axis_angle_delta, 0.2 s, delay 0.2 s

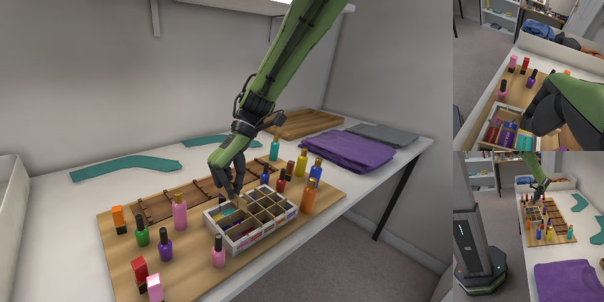R 25 -544 110, -3 27 -96, 99 -10 -6, 0, tips 15 37 125, 17 50 125, 7 45 63, -10 43 56. Base. Camera 257 -228 418, -50 -74 -45, -84 54 3

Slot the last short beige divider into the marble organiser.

position: 0.4 1.9 -2.1; rotation: -0.65 -0.65 0.39 4.5; thumb: 0.3 1.4 -0.5; index: 0.1 -0.7 -0.3; middle: 0.0 0.0 0.0; ring: 0.0 0.0 0.0
base: 0.0 0.0 0.0
